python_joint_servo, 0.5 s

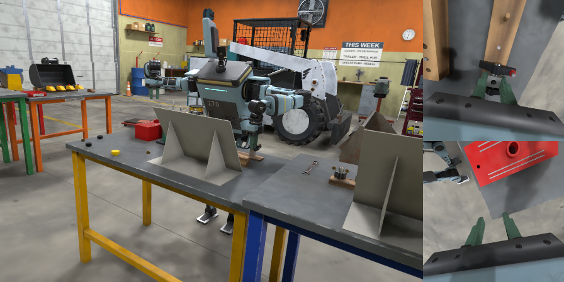R joints 105 73 -49 126 103 -114 -28, 377 -358 1007, 0 -1 -100, 99 -14 0, 40. L joints 119 77 -96 111 87 -84 -56, 444 427 845, -1 1 -100, -100 1 1, 26. Torso joints 364. Base. Camera 1785 1018 1269, -81 -52 -27, -55 83 6
right.servo_j([1.835, 1.282, -0.851, 2.205, 1.792, -1.992, -0.489])
right.gripper.move(0.040)
left.servo_j([2.081, 1.344, -1.679, 1.931, 1.518, -1.469, -0.986])
left.gripper.move(0.026)
torso.move(0.364)
base.move(0.000, 0.000, 0.000)

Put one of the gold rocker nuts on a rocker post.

right.servo_j([1.836, 1.284, -0.850, 2.205, 1.794, -1.992, -0.490])
left.servo_j([2.182, 1.348, -1.722, 1.940, 1.557, -1.512, -0.985])
left.gripper.move(0.000)
